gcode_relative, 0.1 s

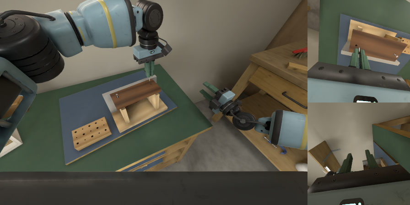R 560 -247 151, 87 49 1, 1 0 -100, 40. L 573 18 227, 0 1 -100, -53 85 1, 6. Base. Head 0 50. Camera 150 -1 532, 64 0 -77, 0 -100 0

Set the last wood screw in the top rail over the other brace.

T2 G91 G1 X1.7 Y-1.0 Z-2.1 A0.0 B0.0 C0.0 S5.4
